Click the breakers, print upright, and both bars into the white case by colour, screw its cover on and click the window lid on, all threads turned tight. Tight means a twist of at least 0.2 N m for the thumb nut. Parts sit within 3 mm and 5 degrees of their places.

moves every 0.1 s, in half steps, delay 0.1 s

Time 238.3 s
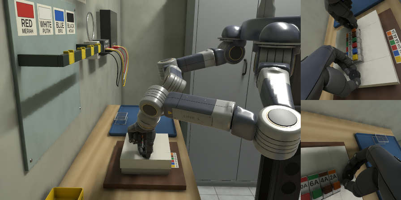C515 R500596484500600500429500571017t515531624i524563625m506563625r490543556l478542551e524541542 L498596441499600500532500405015t520469624i523437625m505440625r490457556l478458551e572551379

Rt504525490i498488496m499486494e497486493
Rt505528488i498486495m499484493
Rt505529488
hold
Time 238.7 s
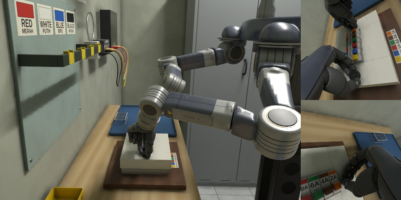C515 R500596483500600500431500573016t515532624i524563625m505563625r490543556l478542551e523539541 L498596441499600500532500405015t520469624i523437625m505440625r490457556l478458551e572551379

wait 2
Rt505527489m501485493
R503498503500498500500t502514496i498493498m501492497 L505498502499498498500t495488496i500508497m501505498
R503498503500490500500t500501500i500500501m499500500 L503498503499492498500t501500500i500501500m500501500
R503498501498482501500t500499500i500501500m499501500 L505498502500486500500t500502500i500498500m500498500
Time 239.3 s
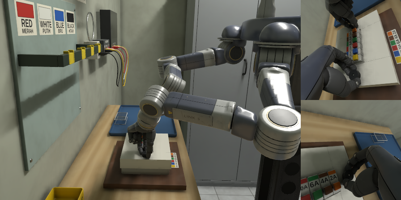C515 R500596484501600500430500571017t515531624i524563625m506563625r490543556l478542551e523539541 L498596441500600500535500406016t521469624i523436625m506440625r490457556l478458551e572551379

R503498503498476501500t500498500i500502500m499502500 L505496502500478500500t499502500i499497500m500497500
R503494503500472500500t500497499i500503499m500503499 L503494503500472500500t498503500i500496500m500496500
R501488502500472500500t499494500i500505500m500505500r500499502l500499501 L503490501500472500500t498506500i500495500m500493500r500501502l500501501e512492493
R501482502500474500500t500495500i500505500m501505500r500498504l501497503e494478522 L503482501500472500500t497505500i500497500m500493500r500503503l501503503e509486492
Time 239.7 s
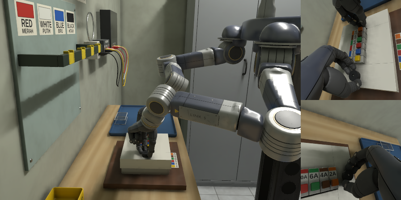C515 R500595483500600500418500557023t515528624i524566625m505566625r490543556l478542551e523538545 L499595441500600500550500414023t520472624i523433626m505436625r490457556l478458551e575551378

R501476502500474500500i500503500m501503500r500499503l501498505 L501474502500474500500t496503500i500498500m501495500r500502506l501502505e506486493
R501470502500478500500i499501500m501501500r500499506l500499503 L501470502500478500500r500501504e501484493
R503470503500482500500l500500502 L500470500500482500500i501500500r500500503l500500502
R503476501500488500500r500499505l500501503 L503476501500488500500t499500501r500500502l500500503
